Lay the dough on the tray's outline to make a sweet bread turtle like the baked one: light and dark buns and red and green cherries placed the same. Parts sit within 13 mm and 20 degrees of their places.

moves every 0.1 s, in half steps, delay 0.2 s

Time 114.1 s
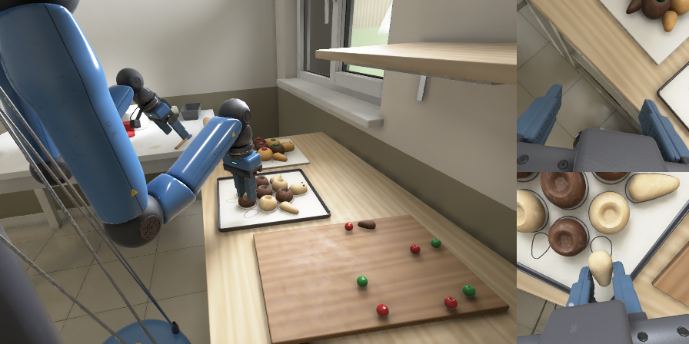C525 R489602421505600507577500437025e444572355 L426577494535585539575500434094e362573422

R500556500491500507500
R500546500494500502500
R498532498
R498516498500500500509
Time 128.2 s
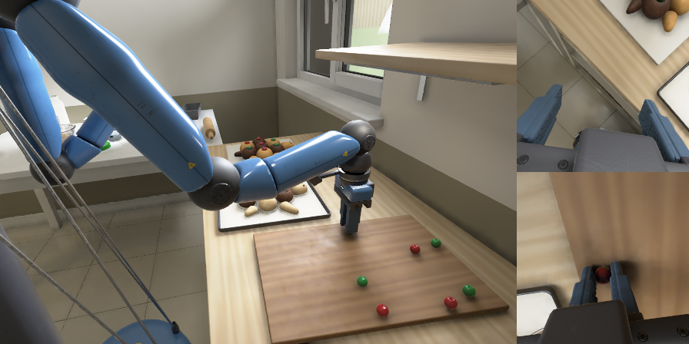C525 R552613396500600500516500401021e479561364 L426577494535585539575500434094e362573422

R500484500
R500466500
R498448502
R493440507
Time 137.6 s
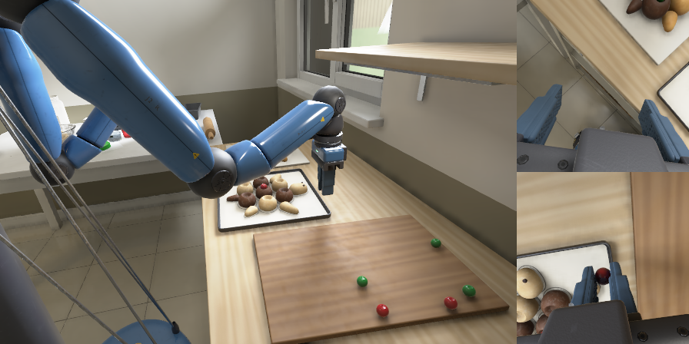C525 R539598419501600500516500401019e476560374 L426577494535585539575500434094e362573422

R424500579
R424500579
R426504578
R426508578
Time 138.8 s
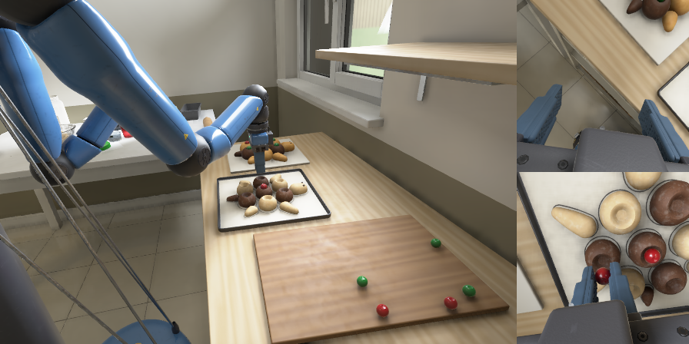C525 R498602462500600500516500401019e462557392 L426577494535585539575500434094e362573422

R500520498
R500538498
R500534500
R500518500500500500506
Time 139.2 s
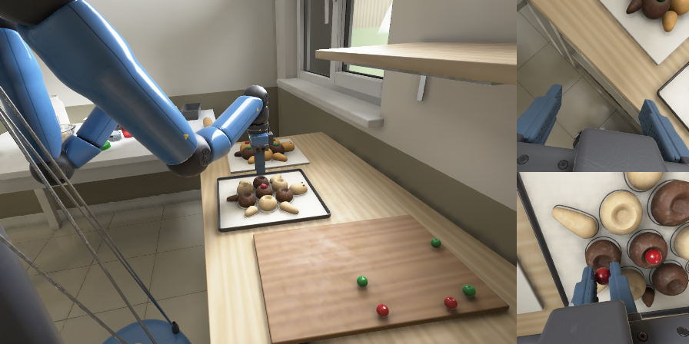C525 R498605462500600500516500401019e461558391 L426577494535585539575500434094e362573422

hold
hold
R500500500
hold
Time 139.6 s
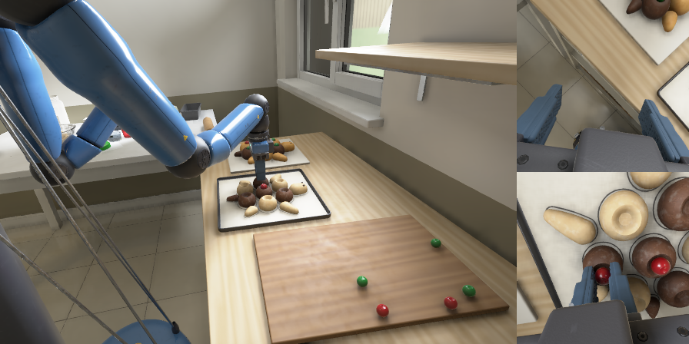C525 R498608462500600500516500401024e461558391 L426577494535585539575500434094e362573422

hold
R500482500
R502466498500500500505
R507460483
R515462465
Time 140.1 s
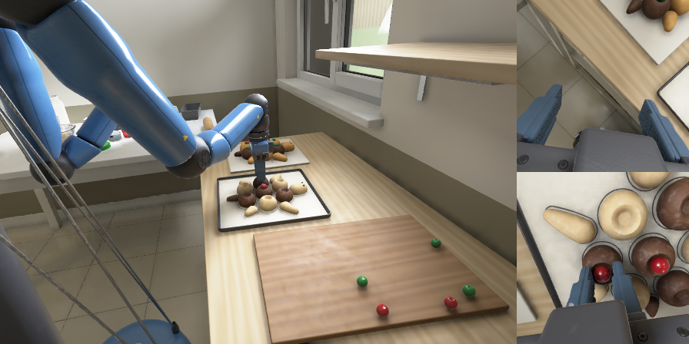C525 R498606462500600500516500401025e461558392 L426577494535585539575500434094e362573422

R527476440
R537494419
R541500410
R540500408502500500500
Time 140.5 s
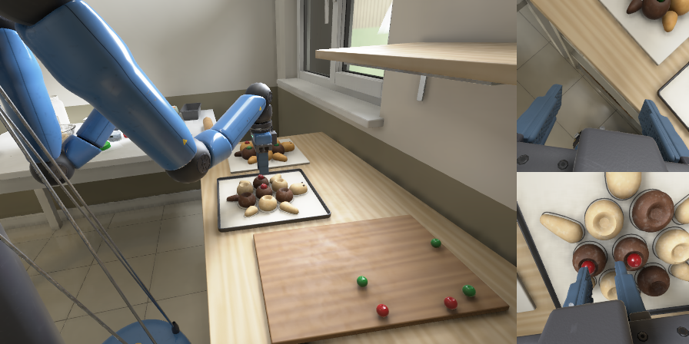C525 R501600454500600500516500401030e462560387 L426577494535585539575500434094e362573422

R540500408504500496500
R540500408503500494500
R540500408504500496500
R540502408502500496500
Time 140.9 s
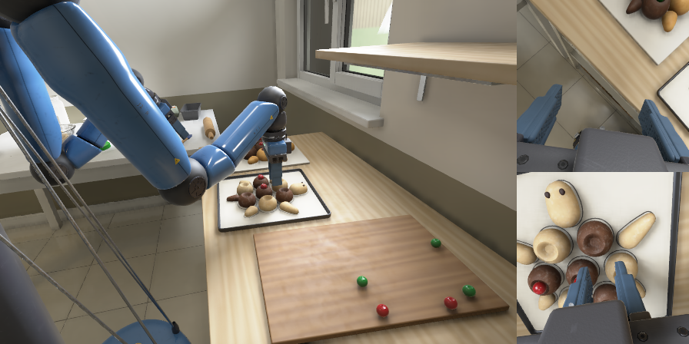C525 R510600434501600502516502401030e461566374 L426577494535585539575500434094e362573422

R542502408499500494500
R542500408499500494500
R540500408
R540500408498500498500
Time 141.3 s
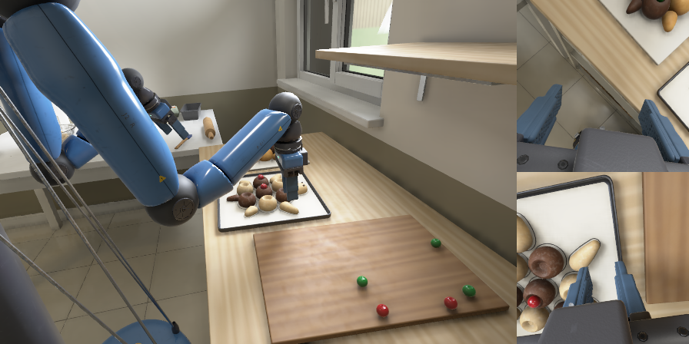C525 R521600411506600505517504401030e458569361 L426577494535585539575500434094e362573422

R540500408
R540500408496500498500
R540500408
R542502408
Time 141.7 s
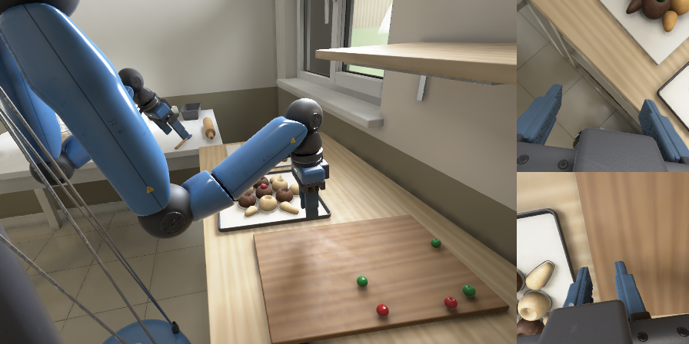C525 R529600393507600505517503401030e458570357 L426577494535585539575500434094e362573422

R542506408496500502500
R540508408494500504500
R539510410495500506500
R537512417497500506500
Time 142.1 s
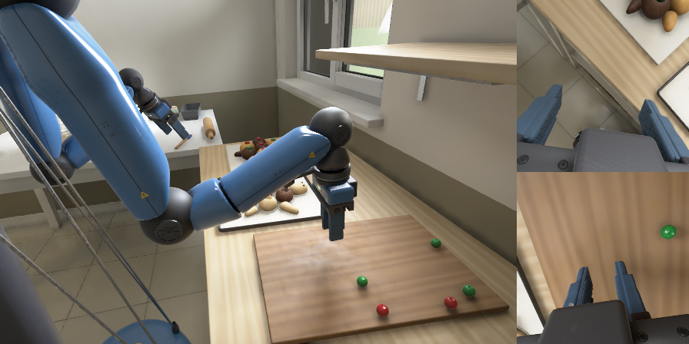C525 R538600373506600503517502401030e462570353 L426577494535585539575500434094e362573422

R529510437499502506500
R517506460498500504500
R508502481498500502500
hold
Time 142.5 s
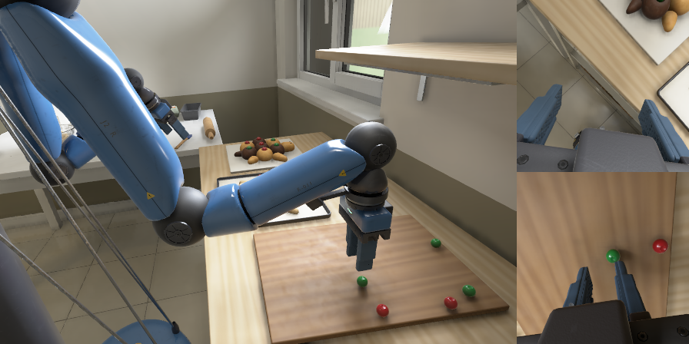C525 R546603354501600501516501401030e470567348 L426577494535585539575500434094e362573422

hold
hold
hold
R500520500500500500497
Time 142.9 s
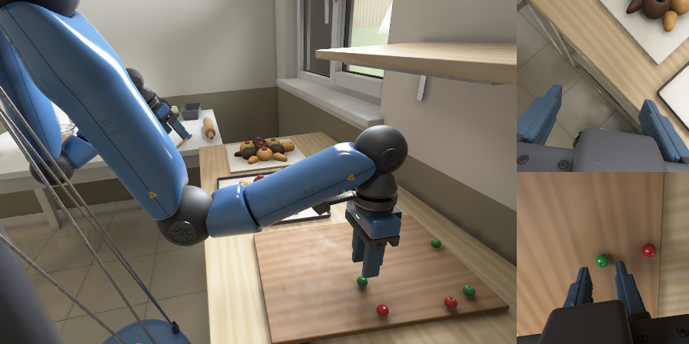C525 R547603353500600500516500401030e470567348 L426577494535585539575500434094e362573422

R500540500500500500496
R498542500
R498534502
R500522502
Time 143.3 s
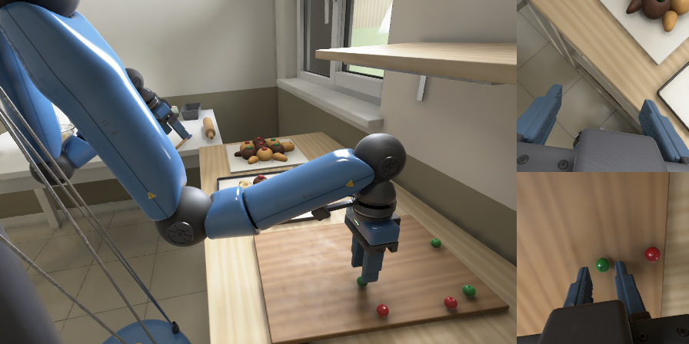C525 R547608353500600500516500401030e469567348 L426577494535585539575500434094e362573422

R500512500500500500497
hold
R500502500500500500497
hold
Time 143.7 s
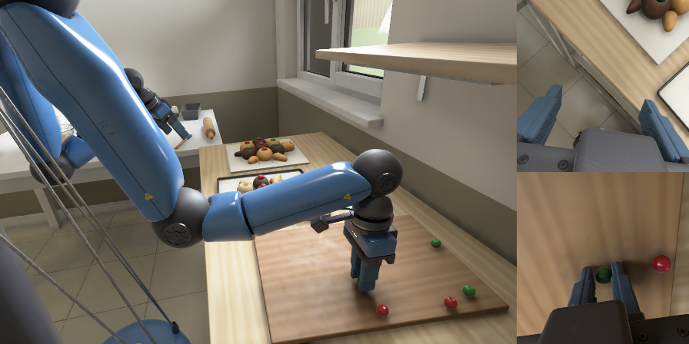C525 R546613353500600500516500401023e468568348 L426577494535585539575500434094e362573422

R500500500500500500497
hold
hold
R500484500500500498500
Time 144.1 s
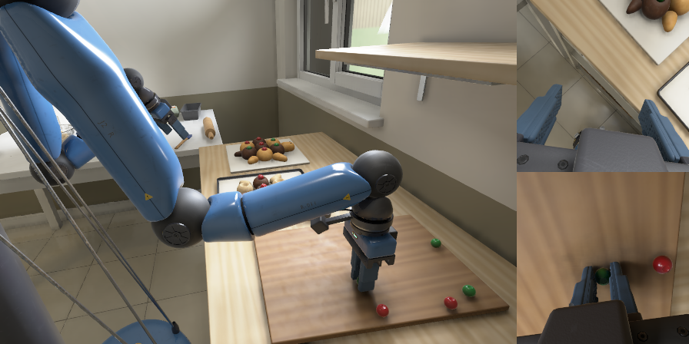C525 R546614353500600500516500401019e468568348 L426577494535585539575500434094e362573422

R500464500
R500448502501500494500
R497440510501500492500
R489448533501500492500
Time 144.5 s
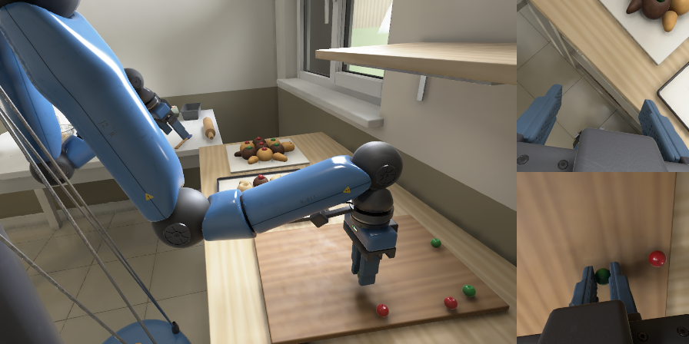C525 R547608353501600500516500401019e468568348 L426577494535585539575500434094e362573422

R481464560501500492500
R473482583501500494500
R468496597504500498500
R466500603
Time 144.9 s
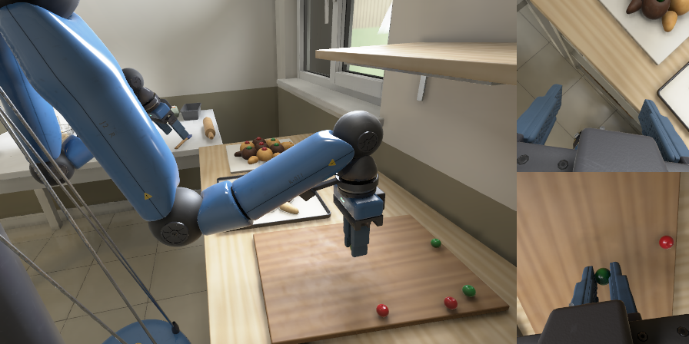C525 R544598363508600501516500401019e466569350 L426577494535585539575500434094e362573422

R466500603
R466500601502500502500
R466500601504500504500
R466500603
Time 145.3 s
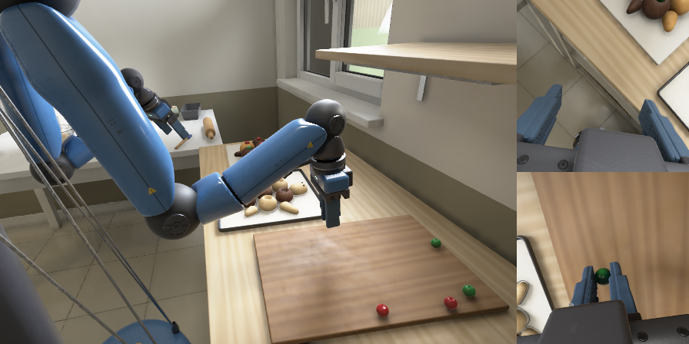C525 R535598388508600502516501401019e462569357 L426577494535585539575500434094e362573422

R468500603502500504500
R468498603501500506500
R466498601499498506500
R466500603499498506500
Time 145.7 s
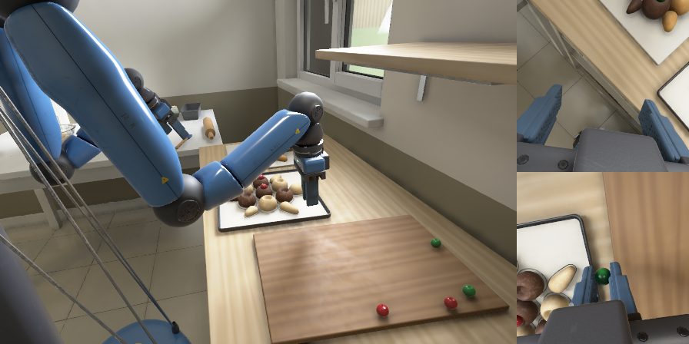C525 R529598408506600503516502401019e463568363 L426577494535585539575500434094e362573422

R466502601497500506500
R466504601497500506500
R466508601
R468510599
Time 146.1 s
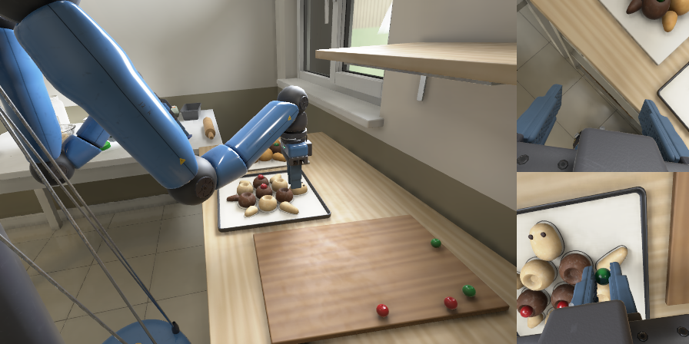C525 R520599434501600500517500401019e467562378 L426577494535585539575500434094e362573422

R470510593
R478508570
R486506545
R494502521
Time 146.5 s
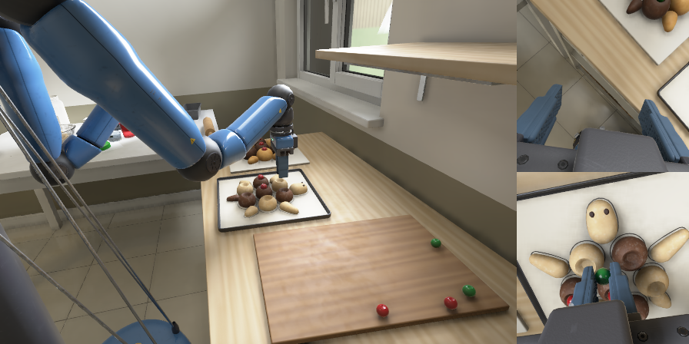C525 R514601452500600500517500401019e468558387 L426577494535585539575500434094e362573422

hold
hold
hold
R500522500
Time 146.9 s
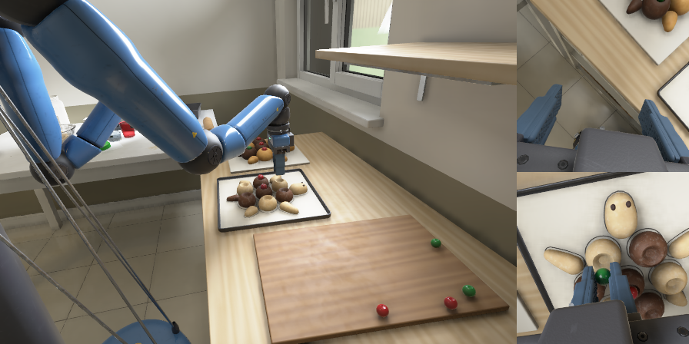C525 R513602456500600500517500401019e468556391 L426577494535585539575500434094e362573422

R500540500
R500532498
R500516498500500500506
hold
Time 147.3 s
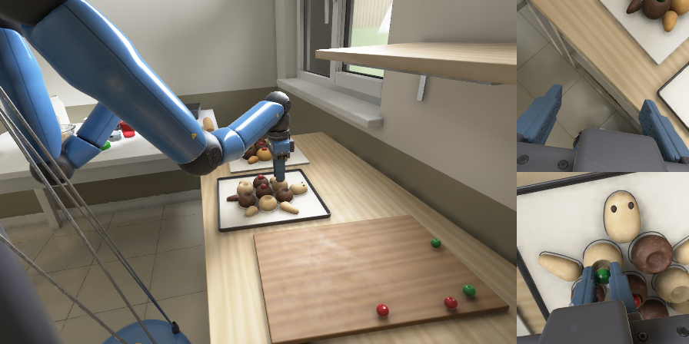C525 R513607456500600500517500401019e468556390 L426577494535585539575500434094e362573422

R500502500
hold
hold
hold
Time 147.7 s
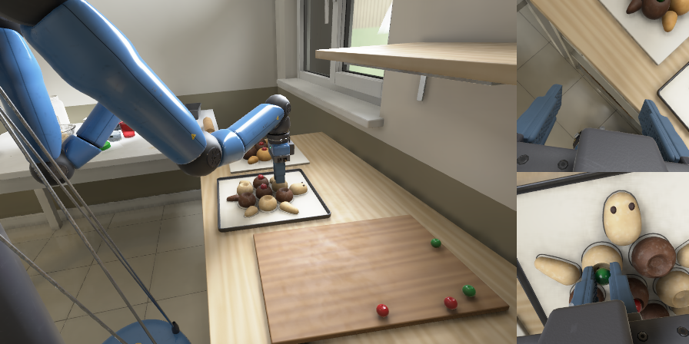C525 R513609456500600500517500401023e468556390 L426577494535585539575500434094e362573422

hold
hold
R500482500
R502464498500500500505
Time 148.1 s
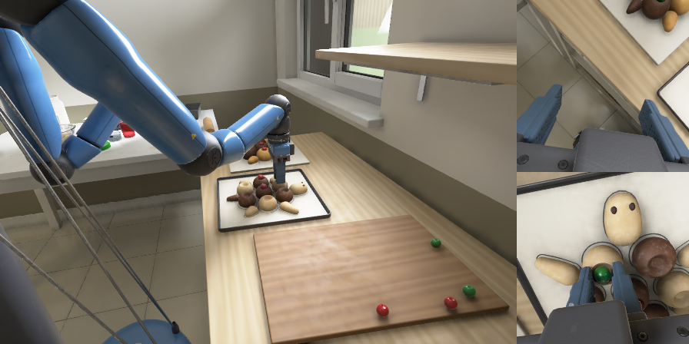C525 R513609456500600500517500401025e468556390 L426577494535585539575500434094e362573422

R506458481
R511462461
R519478434
R527494411
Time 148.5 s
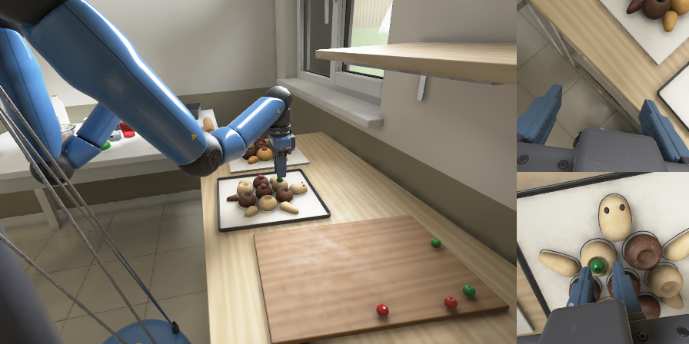C525 R514601453500600500517500401029e468556389 L426577494535585539575500434094e362573422

R530500401
R532500399
R532500399500500498500
R530500401502500496500
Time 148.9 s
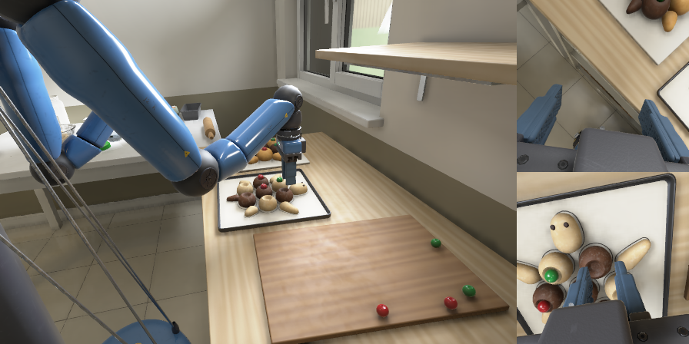C525 R521600431500600501517501401030e467563376 L426577494535585539575500434094e362573422

R530500399503500494500
R532500399501500494500
R532500399499502494500
R532500401500500496500
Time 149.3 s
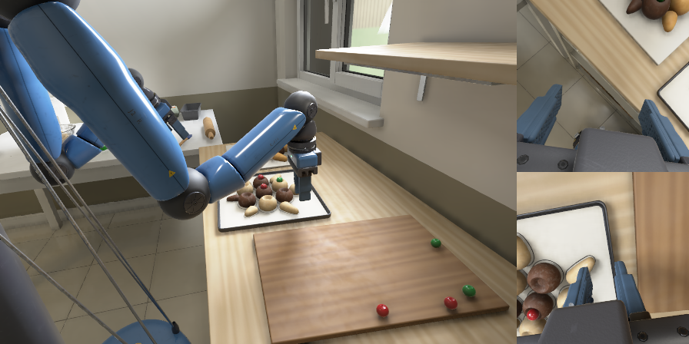C525 R527600411503600503517503401030e464567367 L426577494535585539575500434094e362573422

R532500401500500496500
R532500401
R530500399496500498500
R530500399
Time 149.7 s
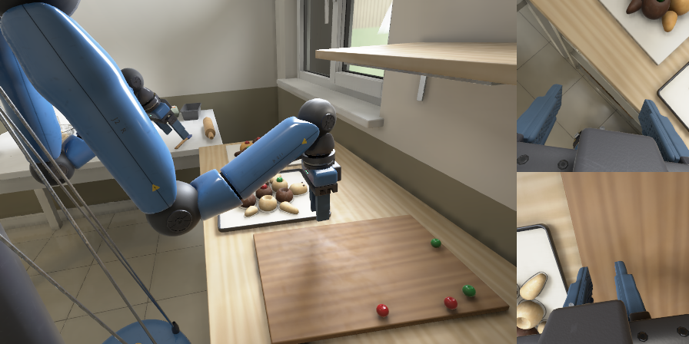C525 R534600389506600504517503401030e462569358 L426577494535585539575500434094e362573422

R532502401
R532502401496500500500
R532506399496500502500
R530508401497500506500
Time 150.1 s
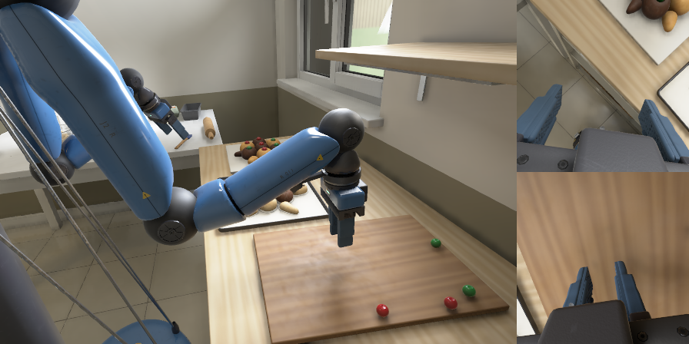C525 R541600367507600502517501401030e463569352 L426577494535585539575500434094e362573422

R530510403497500508500
R528512407499500508500
R522510430
R512506457498502502500
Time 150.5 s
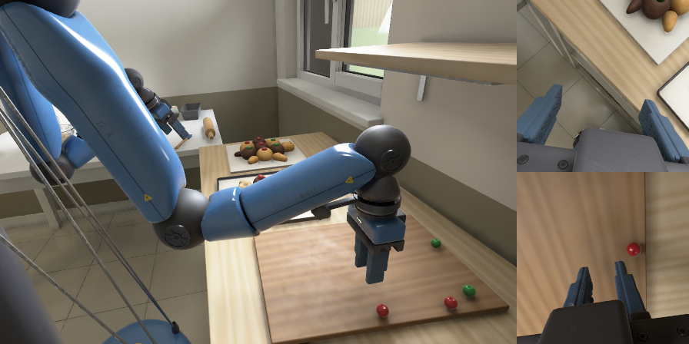C525 R548602343501600501517501401030e471567345 L426577494535585539575500434094e362573422

R504502482
R502498496
hold
hold
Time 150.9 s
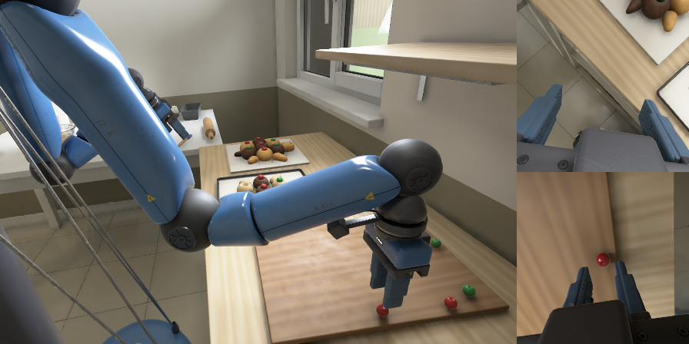C525 R550603337500600500516500401030e473566343 L426577494535585539575500434094e362573422

R500520500500500500497
R500540500500500500496
R500544500
R500536500500500500497
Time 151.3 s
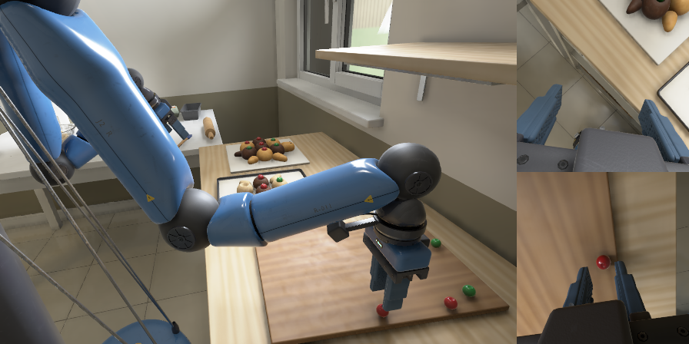C525 R550606337500600500516500401029e473566344 L426577494535585539575500434094e362573422

R500524500
R500512500500500498497
R498504500
hold
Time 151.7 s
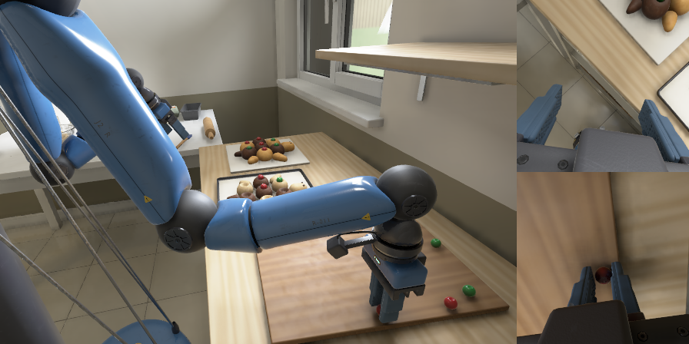C525 R550613337500600500516500401020e471567344 L426577494535585539575500434094e362573422

R500502500500500502497
hold
hold
hold
